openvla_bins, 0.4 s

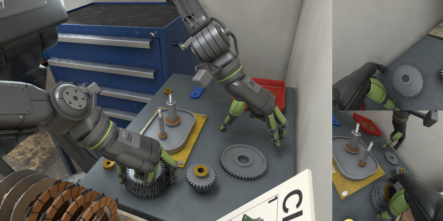R -42 138 489, 8 81 57, 100 -8 -3, 81, tips 15 -1 125, 23 94 126, 7 94 126, -10 43 56, -22 42 51. L 191 53 535, 7 82 57, -89 -20 41, 96, tips 16 13 123, 24 -106 124, 6 -106 125, -10 -40 65, -21 -39 59. Base. Camera 410, -8 -82 -57

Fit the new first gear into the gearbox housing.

128 128 128 128 128 128 176 128 128 128 128 128 128 128 128 128 128 128 128 128 128 128 115 153 105 131 158 149 255 128 128 128 128 128 128 128 128 128 128 128 128 128 128 128 128 128 128
